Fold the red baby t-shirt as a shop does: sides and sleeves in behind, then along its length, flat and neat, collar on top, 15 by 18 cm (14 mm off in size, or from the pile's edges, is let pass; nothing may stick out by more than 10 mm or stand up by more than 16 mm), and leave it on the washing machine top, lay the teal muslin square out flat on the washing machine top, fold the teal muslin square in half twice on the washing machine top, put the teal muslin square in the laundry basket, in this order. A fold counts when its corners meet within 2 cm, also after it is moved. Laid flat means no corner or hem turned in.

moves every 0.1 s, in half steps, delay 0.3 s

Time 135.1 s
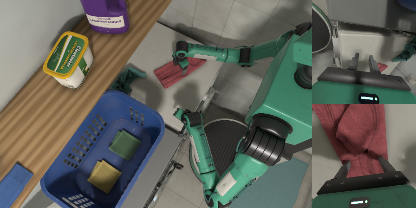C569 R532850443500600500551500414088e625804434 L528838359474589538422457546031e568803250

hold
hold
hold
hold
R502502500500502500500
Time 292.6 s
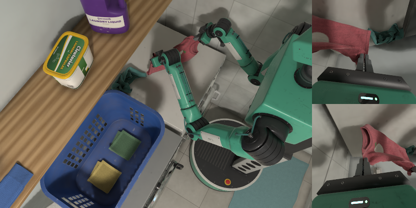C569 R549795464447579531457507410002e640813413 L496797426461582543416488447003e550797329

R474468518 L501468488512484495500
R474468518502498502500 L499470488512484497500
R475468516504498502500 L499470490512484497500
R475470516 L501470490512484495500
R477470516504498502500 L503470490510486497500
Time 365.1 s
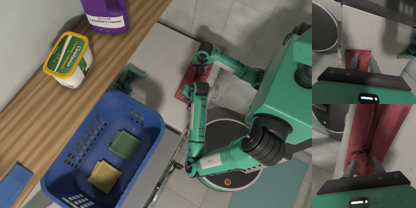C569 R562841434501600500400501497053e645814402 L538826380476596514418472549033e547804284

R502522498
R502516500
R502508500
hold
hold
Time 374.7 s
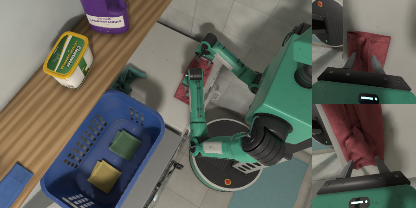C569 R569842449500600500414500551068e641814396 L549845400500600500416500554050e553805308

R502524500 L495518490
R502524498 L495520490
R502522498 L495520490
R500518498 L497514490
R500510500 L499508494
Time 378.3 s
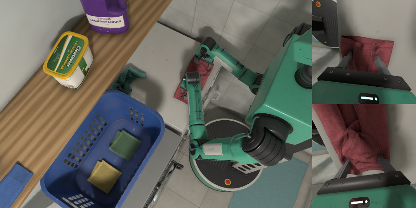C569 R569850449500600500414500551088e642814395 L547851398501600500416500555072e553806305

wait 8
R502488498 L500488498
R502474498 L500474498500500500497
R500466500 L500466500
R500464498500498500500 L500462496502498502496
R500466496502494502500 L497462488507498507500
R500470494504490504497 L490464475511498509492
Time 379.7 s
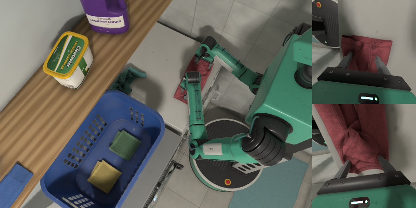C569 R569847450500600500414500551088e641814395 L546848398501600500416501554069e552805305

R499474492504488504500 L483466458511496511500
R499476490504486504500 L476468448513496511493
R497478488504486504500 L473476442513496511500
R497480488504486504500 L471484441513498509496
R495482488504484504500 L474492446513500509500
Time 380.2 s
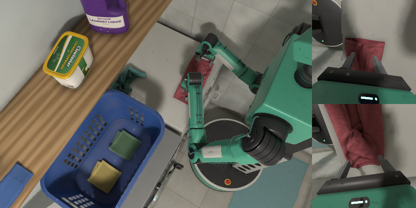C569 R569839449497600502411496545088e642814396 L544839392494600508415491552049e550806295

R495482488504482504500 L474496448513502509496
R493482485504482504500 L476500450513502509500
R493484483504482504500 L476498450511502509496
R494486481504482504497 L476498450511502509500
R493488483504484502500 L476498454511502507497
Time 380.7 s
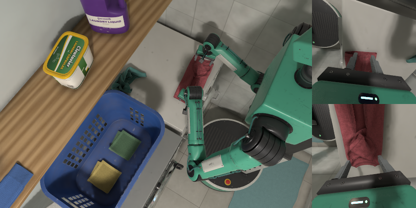C569 R567834445492600505405491531085e645814397 L536836378485597520416477550042e549804274

R493488485504484502500 L479500458509502507500
R493490485504486502500 L481500460507502507500
R495492486504488502500 L483498464507502507500
R495494488502490502500e507500509 L486498471508502505500
Re503500508 L493498483
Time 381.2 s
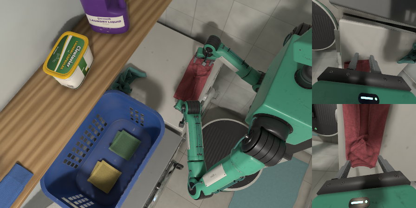C569 R565831441489599507402488515085e647814398 L530837365479593530419467548035e549799256

R500498498500498502500 L499498494502500500497
hold
hold
hold
hold
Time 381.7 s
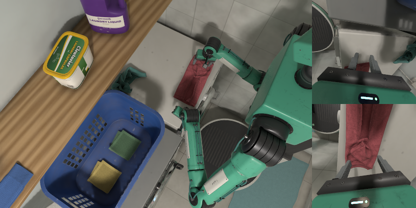C569 R564830439487599508401486509082e648814399 L527836360478591534420463547032e549796250

hold
hold
L504500502
hold
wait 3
R502500500500496500500
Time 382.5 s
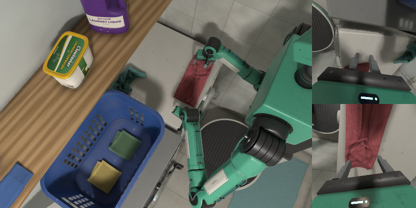C569 R564830439487599508401486509082e648814399 L527837361478591534420463547032e549796250

R500500498502490498500e498500502
R498498496502482498500e496500500
R499498494502476498500e496500498
R499500494504468498500e496500500
R497500492506460497500e496500500
R495500490506454497500e496500500
R495498488506448497500e496500500
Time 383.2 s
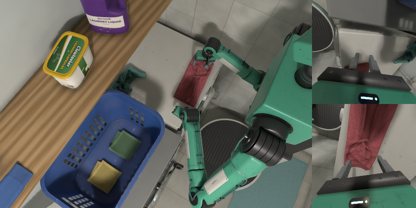C569 R563830438487599508401487495082e648814398 L527837361478591534420463547032e549796250

R495500486506442497500e496500500
R493500485506438495500e494500498
R493500485506434495500e492500497
R493498485508430495500e494500498
R493500483508428495500e496500500
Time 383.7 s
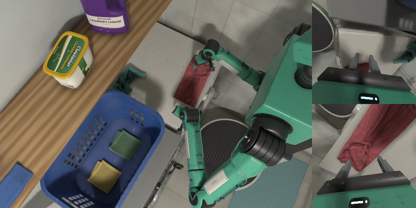C569 R561831435487599508414493450082e647814398 L527837361478591534420463547032e549796250

R491500483508426495500e494498500
R491500483509422493500e494500498
R494500481511422493500e494500498
R494500481510424495500e496500498
R493498483508426495500e496500498
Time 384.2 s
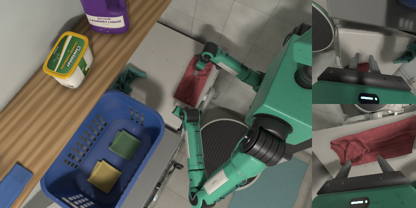C569 R559831431487599508469503405082e646814398 L527836361478591534420463547032e549796250

R493498483508426495500e494500498
R493500485508428495500e494500498
R495500486508432495500e496500498
R495498486508438495500e496498498
R497500486506442495500e496500498
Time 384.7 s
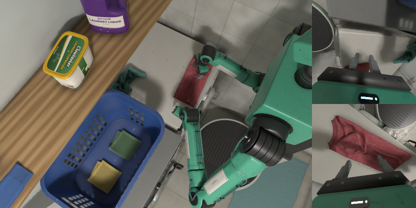C569 R556831426487599508530512405082e645814397 L527837361478591534420463547032e549796250

R497500488506448497500e496500498
R497498490506454497500e496500500
R497498490504460496500e496500500
R499500492504466498500e496500500
R500500494502474498500e498500500
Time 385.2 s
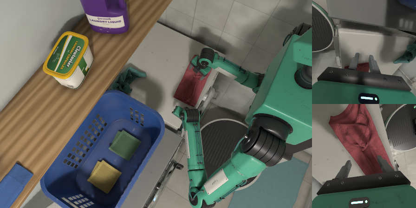C569 R555831423487599508575515435082e645814396 L527837361478591534420463547032e549796250

R502498496502482498500
R500498498502490500500e498500500
hold
R502498500
R504498500500500500500
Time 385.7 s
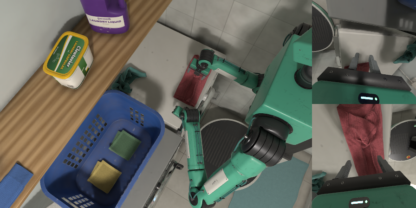C569 R554831421487599508589515456082e645814396 L527837361478591534420463547032e549796250

hold
hold
hold
R502498502
hold
R502500502
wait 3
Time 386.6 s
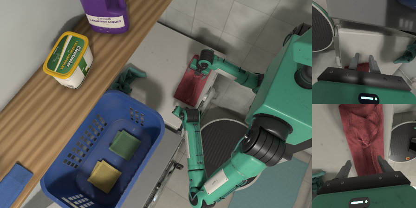C569 R554831421487599508589516457082e645814396 L527837361478591534420463547032e549796250

R504508498498500496500
R504520498497500494500
R504530500495500492500
R504534500493500489500
R504538500493500489500
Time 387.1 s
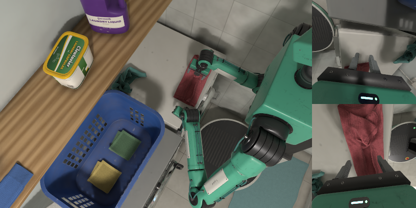C569 R554833421489599507589513457082e644814396 L527837361478591534420463547032e549796250

R502540500493500489500
R502538500
R502536500496500496500
R504532500498500496500e499498494
R504524500498500498500
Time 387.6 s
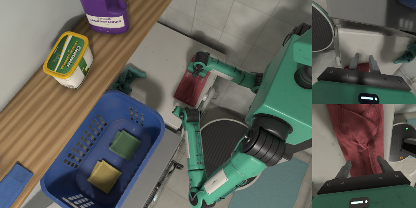C569 R554844421498600501590503457082e642814397 L527837361478591534420463547032e549796250

R502514498
R502504500
R502498500500500500500
hold
hold
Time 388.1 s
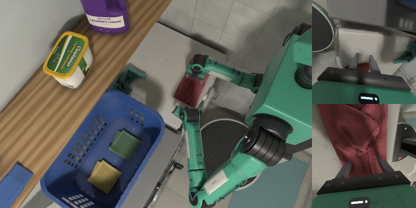C569 R554849421500600500590500457082e642814396 L527837361478591534420463547032e549796250

R502500500
hold
R502502500
R502502500
R502504500
hold
R502502500
hold
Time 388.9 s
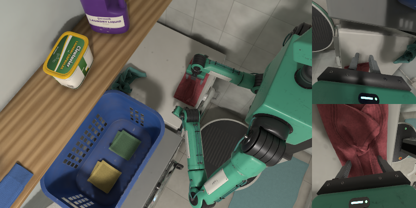C569 R554850421500600500590500457082e643814397 L527837361478591534420463547032e549796250

hold
R502502500
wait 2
R500502502
R496502506500502500500
R491502509500504500500
R489502511
R487502511500504500500
R487502511500504500500
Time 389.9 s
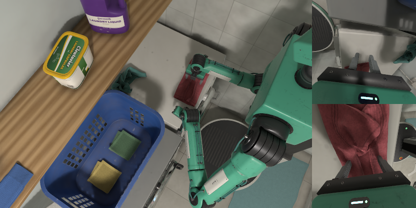C569 R553850422500600500589500455082e641814397 L527837361478591534420463547032e549796250

R487502511500506500500
R487502511
R487502511500504498500
R489502513500506498500
R489502513500508500500
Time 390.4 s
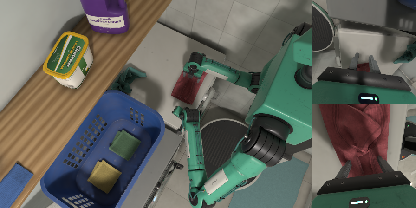C569 R549850425500600500588500452082e637813398 L527837361478591534420463547032e549796250

R491502511500508500500
R491502511500510500500
R491502511500512500500
R493502511500514500500
R493502513500516500500
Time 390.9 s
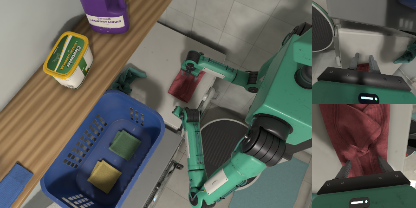C569 R546850428500600500585500447082e633813399 L527837361478591534420463547032e549796250

R495502514500516500500
R495502514500516500500
R495502514500516500500
R495502514500518500500
R495502514500518500500
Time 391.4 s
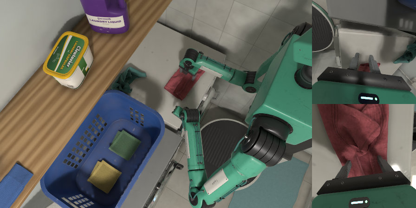C569 R543850431500600500576500435082e630812399 L527837361478591534420463547032e549796250

R497502514500518500500
R497502514500518500500
R499502512500518500500
R499502512500518500500
R499502512500518500500
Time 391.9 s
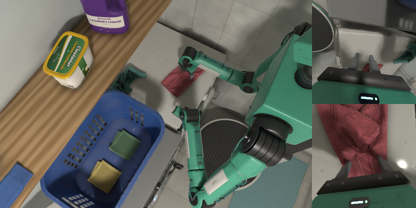C569 R542850434500600500566500425082e627811398 L527837361478591534420463547032e549796250

R499502510500518500500
R501502508500518500500
R501502508500518498500
R501502510500520498500
R501502508500520500500
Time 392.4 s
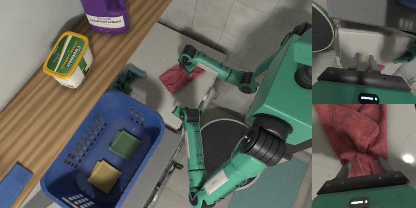C569 R541850437500600500553500415082e624810397 L527837361478591534420463547032e549796250

R501502508500518500500
R503502508500518500500
R503502508500520500500e496500504
R503502508500520500500
R503502508500520500500
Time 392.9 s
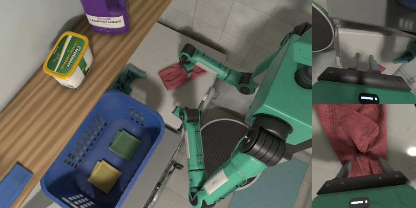C569 R541850439500600500538500408082e622810396 L527837361478591534420463547032e549796250

R501502508500520500500e496498506
R501502506500518500500
R503502506500518500500
R503502506500520500500
R503502506500520500500e498500506
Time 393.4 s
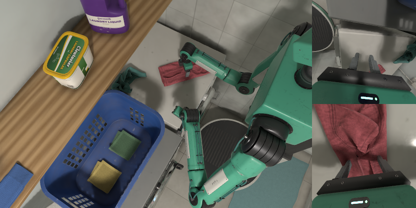C569 R540850441500600500521500402082e621810396 L527837361478591534420463547032e549796250

R504502504500518500500
R506502504500518500500e501500508
R504502504500518500500
R504502504500518500500
R504502502500518500500
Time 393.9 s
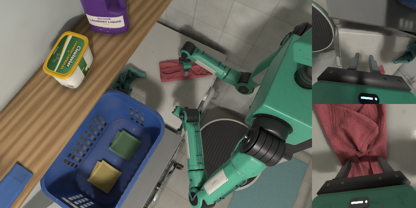C569 R541850442500600500506500400082e621809396 L527837361478591534420463547032e549796250

R504502502500518500500e500502504
R506502502500518500500
R506502502500518500500e501502508
R506502500500516498500
R506502500500516498500
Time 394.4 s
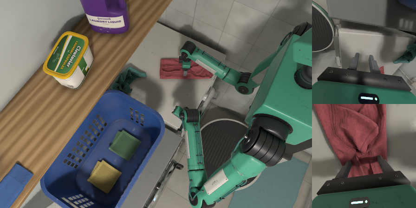C569 R541850443500600500489500401082e621810396 L527837361478591534420463547032e549796250

R504502500500516500500e500498500
R504502502500516500500
R506502502500516500500
R506502500500516500500e500502500
R506502500500514500500
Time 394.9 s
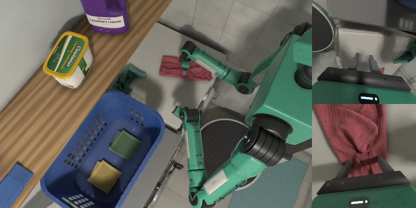C569 R542850443500600500475500403082e621809396 L527837361478591534420463547032e549796250

R506502500500514500500
R506502500500514500500e500500500
R504502498502514500500
R504502500502512500500
R506502500500512500500e502500504
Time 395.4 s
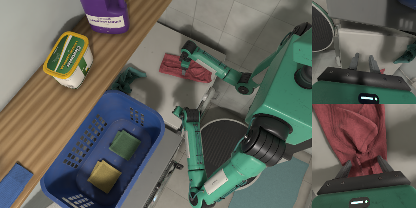C569 R542850443500600499464500407082e621810396 L527837361478591534420463547032e549796250

R506502500500512500500
R504502498500512500500
R504502498500510500500e500500502
R504502498500510500500
R506502500500508500500
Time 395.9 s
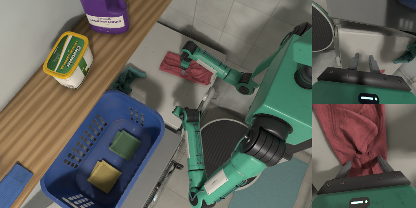C569 R543850443500600500454500411082e621810395 L527837361478591534420463547032e549796250

R504502500500506500500
R504502498500504498500
hold
hold
hold
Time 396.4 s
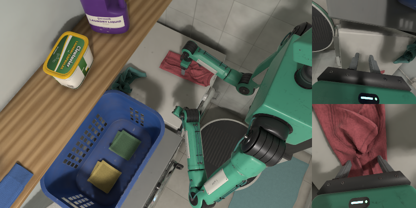C569 R543850443500600500449500414082e622810395 L527837361478591534420463547032e549796250

hold
R506502499502502500500e507502507
R510502495502504500500
R515502491500506500500
R519502488500508500500
R521502488500508500500e519506490
R521502488
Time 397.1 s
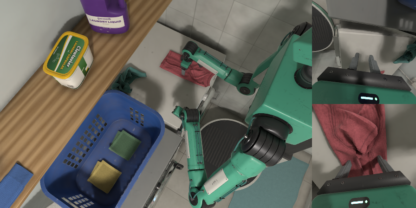C569 R545850441500600500446500416082e623810394 L527837361478591534420463547032e549796250

R521504490500502500500
R519502492
R515502493
hold
hold
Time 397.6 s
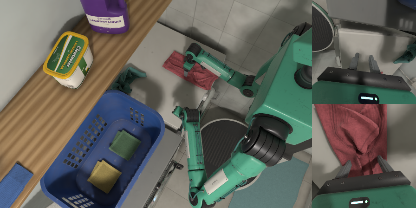C569 R549850439499600500444500417082e628811392 L527837361478591534420463547032e549796250

hold
R502484500
R502468498502498500495
R500456500504492502500
R500452502504486504490
R491450509503480506500
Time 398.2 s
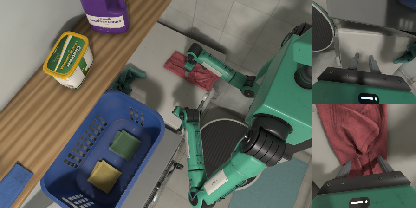C569 R549848439499600500444500417082e628811391 L527837361478591534420463547032e549796250

R483452515505476506493
R478460518505478506500
R479470516503482506500
R487482511502488504500
hold
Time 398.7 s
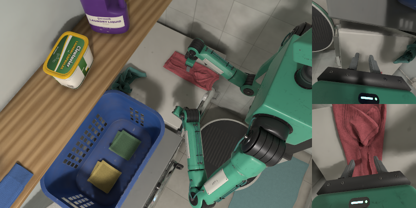C569 R546835441494600505459502409060e627811397 L527837361478591534420463547032e549796250

hold
hold
hold
R500500504502494500500
R495500510502484500500e491498507
R491502517502474498500e485496513
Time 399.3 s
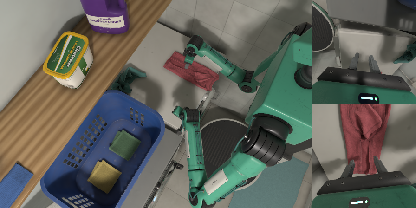C569 R544833442492600505464502407060e626811399 L527837361478591534420463547032e549796250

R488502523502464496500e480494518
R484502529502456496500e480492526
R481502533502448496500e477490530
R479502536502440496500e475490532
R477502540504436496500e473488536
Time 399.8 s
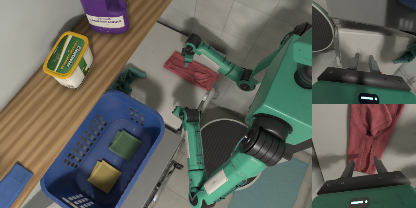C569 R541834447493600505490505401060e623810403 L527837361478591534420463547032e549796250

R476500542504434496500e471486536
R478498544502434496500e471484536
R478496542502436496500e471484536
R481496541502440498500e475484534
R485496535502446498500e478486528
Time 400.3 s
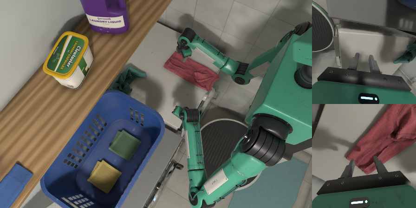C569 R534834458494600505546507412060e616807412 L527837361478591534420463547032e549796250

R487496531502452498500e480486526
R490496525502462498500e484488523
R493496517500472500500e487490517
R495496512500482500500e491494509
hold
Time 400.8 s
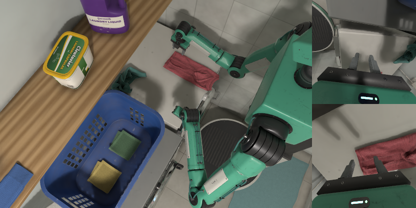C569 R529834467494600504583507444060e611803419 L527837361478591534420463547032e549796250

hold
L501496512498500500500
R504500498500500500497 L502494524498500498500
L501494530
R502502500 L499494534498500496500
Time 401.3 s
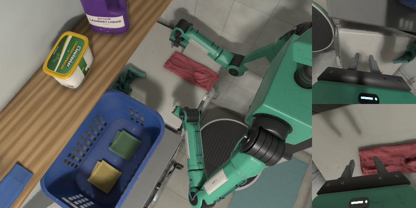C569 R529834468494600503586507449059e610803420 L527836362478592533420463548032e549797251

L501494536
R502500500500500498495 L501494540498500496500
R502500500 L501496542496500496500
L498494546496500496500
R502500500498500500500 L498494548499500494500
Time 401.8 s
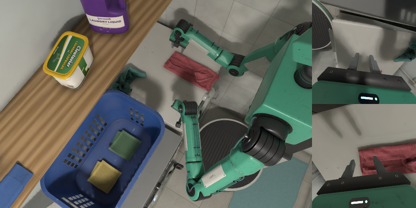C569 R529834468495600503586506449052e610803420 L527835371481593532419466548032e547800261

R502502498498500500495 L498494550499500494497
L498494550499500494500
R502502498500500500497 L498494552496500496500
R502502500 L496496554496500496500
R502502500500500498497 L497496556497500494500
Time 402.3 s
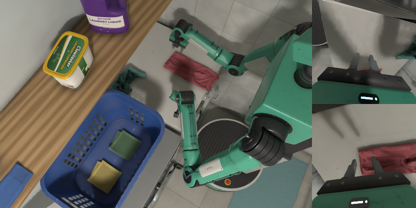C569 R529835468495600503586505449044e609802420 L526834385486595530417473549029e544802276

R502502500 L495496556499500494500
R502502498 L495496556499500494500
R502502498498500500500 L495498558499500494500
R502502498498500498496 L495498558497500494500
R500502500 L491500557497500494500
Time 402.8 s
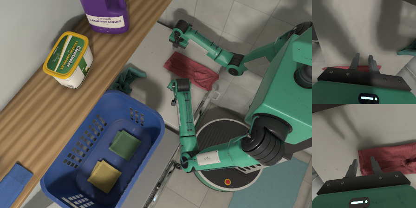C569 R529836468496600503586504449041e609802421 L524834399491596527416478550029e541801293

R500502500 L491500559497500494500
L491500559497500494500
R502502498498500498496 L491500559497500494500
R502502498 L489502557497500494500
R500502498 L489502557499498494500
